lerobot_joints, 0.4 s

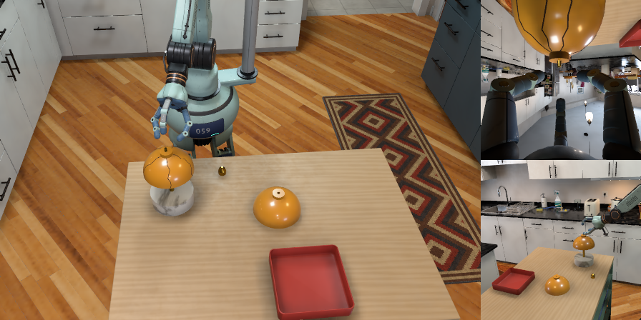R joints 21 -11 138 -2 -12 -54, 440 -176 270, 78 -32 -54, 58 69 43, 59, tips 0 -38 146, 32 19 147, -33 19 146. Torso joints 278. Base. Camera 1434 -214 1115, -69 18 -70, 24 97 1
{"j1.pos": 21.3, "j2.pos": -11.3, "j3.pos": 138.3, "j4.pos": -2.2, "j5.pos": -11.8, "j6.pos": -54.2, "grip.pos": 42, "thumb_x.pos": 0.0, "thumb_y.pos": -37.8, "thumb_z.pos": 146.2, "index_x.pos": 32.4, "index_y.pos": 18.7, "index_z.pos": 146.6, "middle_x.pos": -32.7, "middle_y.pos": 18.6, "middle_z.pos": 146.5, "t1.pos": 277.6, "forward.pos": 0.0, "left.pos": 0.0, "turn_left.pos": 0.0}

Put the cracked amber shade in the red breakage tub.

{"j1.pos": 21.6, "j2.pos": -10.4, "j3.pos": 138.0, "j4.pos": -1.6, "j5.pos": -12.4, "j6.pos": -54.9, "grip.pos": 42, "thumb_x.pos": 0.0, "thumb_y.pos": -38.5, "thumb_z.pos": 146.6, "index_x.pos": 33.0, "index_y.pos": 19.1, "index_z.pos": 146.5, "middle_x.pos": -32.7, "middle_y.pos": 18.7, "middle_z.pos": 146.4, "t1.pos": 277.6, "forward.pos": -0.1, "left.pos": 0.0, "turn_left.pos": 0.0}
